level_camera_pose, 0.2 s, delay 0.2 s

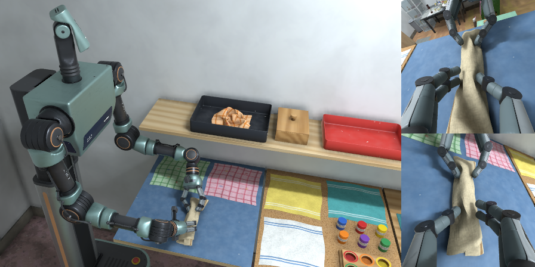R -30 1155 1006, 40 64 66, 91 -34 -22, 27, tips 0 -22 146, 12 21 147, -12 21 147. L -7 1155 1106, 4 62 -79, -91 34 22, 27, tips 0 22 145, 12 -21 146, -12 -21 147. Base. Camera 1975, 1 56 83, 100 -2 0
R492789501540564566591466478027t500500500i500500500m500500500 L498789527504562421409534522027t500500500i500500500m500500500 B500500500

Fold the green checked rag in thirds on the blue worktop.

R492789501540564566591466478035t500495500i500505500m500505500 L498789527504562421409534522035t500505500i500495500m500495500
